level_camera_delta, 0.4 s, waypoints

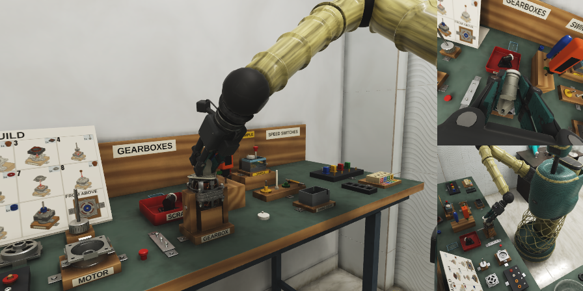R -39 134 658, -39 68 62, 84 -1 54, 27. Base. Camera 315, 0 14 99, 100 3 0

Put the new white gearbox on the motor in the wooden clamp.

R500504500500500500473 B500500500
